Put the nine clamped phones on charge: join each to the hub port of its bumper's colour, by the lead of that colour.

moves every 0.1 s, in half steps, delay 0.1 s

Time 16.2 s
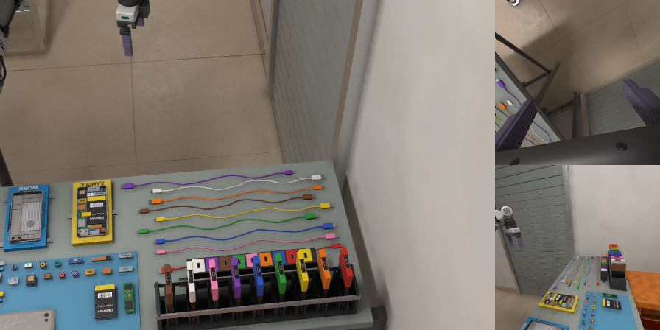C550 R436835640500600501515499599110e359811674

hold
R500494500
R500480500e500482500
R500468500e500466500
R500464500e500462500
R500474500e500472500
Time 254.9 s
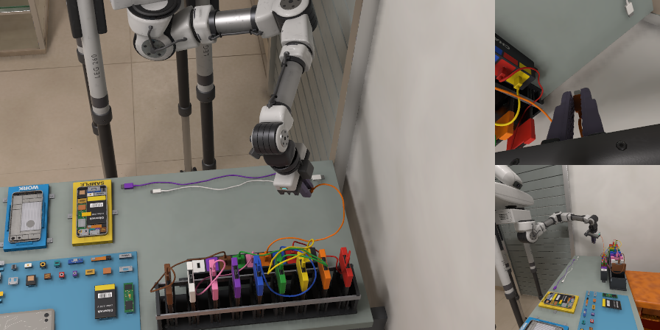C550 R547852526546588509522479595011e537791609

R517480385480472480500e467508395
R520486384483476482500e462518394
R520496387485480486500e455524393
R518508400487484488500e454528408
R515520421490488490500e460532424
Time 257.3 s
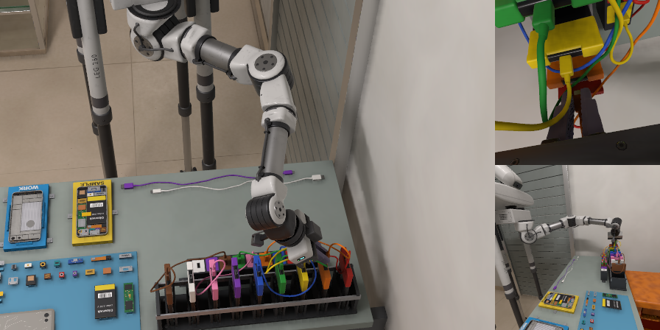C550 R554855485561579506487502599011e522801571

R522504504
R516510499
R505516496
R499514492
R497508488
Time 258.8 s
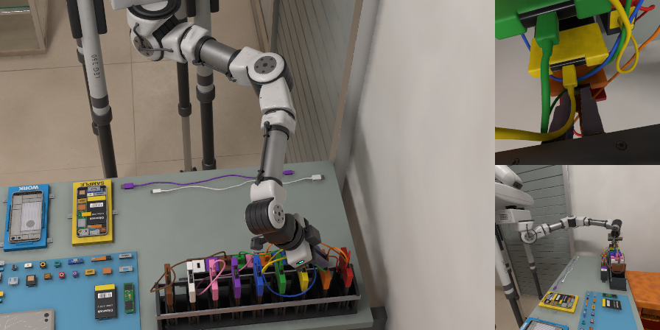C550 R553858484561579506487502599011e522802570

R500502500
hold
R500502500
R500504500
R500506500
R500508500
R500512500
R500516500
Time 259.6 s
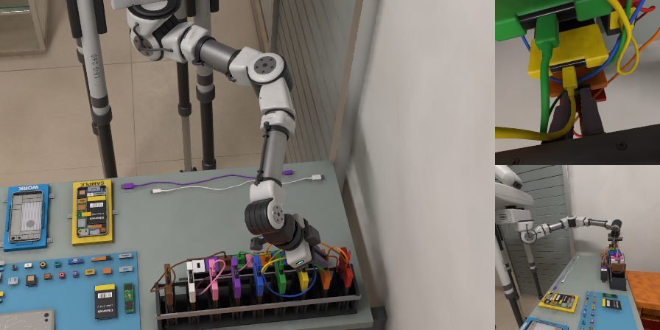C550 R553858484561579506487502599011e522802570

R500520500
R500526500
hold
hold
hold
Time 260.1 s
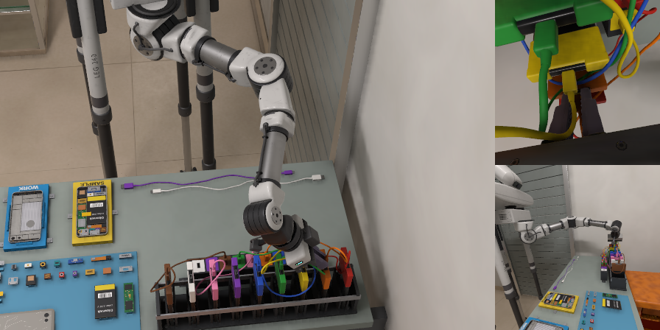C550 R553859484562578506487502599011e522803570

hold
R501526498
R501534498
R500534497
R500532497501500506500
R501520498
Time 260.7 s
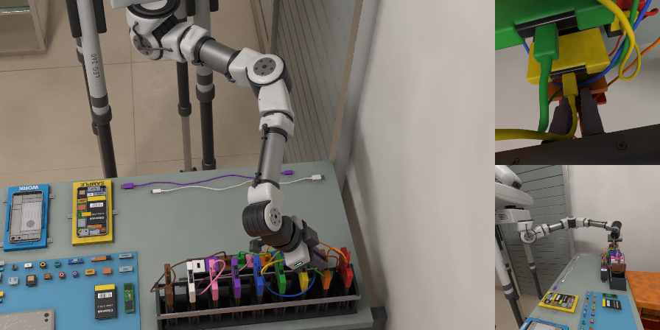C550 R553860484563577506487502599011e522804570

R501510498
R501504498
R501500498
hold
hold
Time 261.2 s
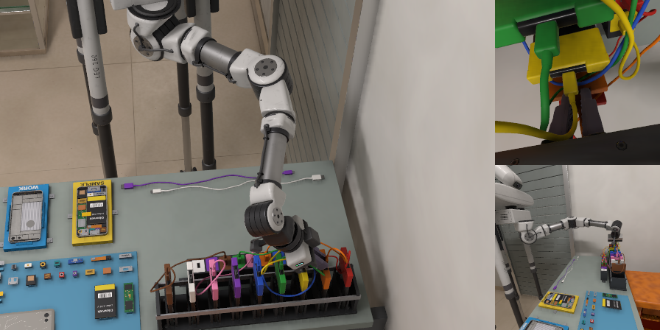C550 R553860484561579507487501599011e522804570

R501508498
R500518497
R500528497
R500536497e501512498
Re501510498
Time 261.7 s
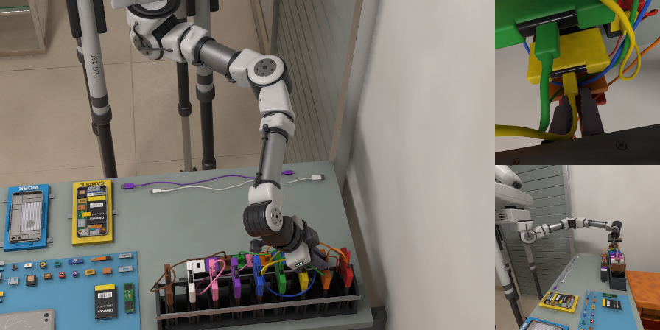C550 R553860484563578507487502599011e522804570

hold
R501522498
R501508498
R501504498
R501500498
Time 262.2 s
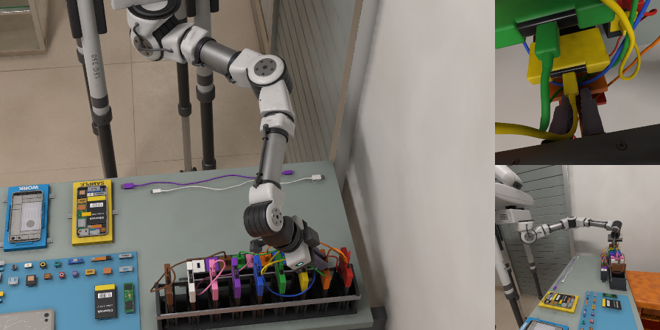C550 R553860484561579507487501599011e522803570

hold
hold
R501498498
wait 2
R500498497500500500510
R500498497500500500508
hold
